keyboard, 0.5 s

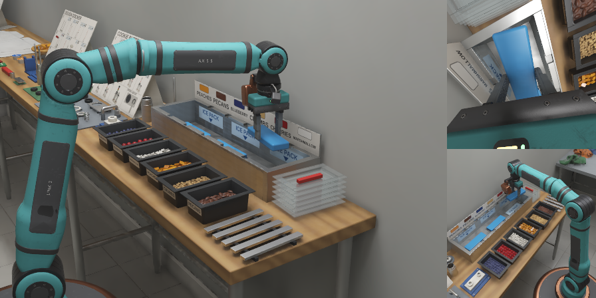R 126 626 1639, 0 100 -1, -92 0 -39, 54. Camera 782, 0 38 92, 100 1 0

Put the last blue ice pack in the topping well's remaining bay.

> f83 w15 q7 x10
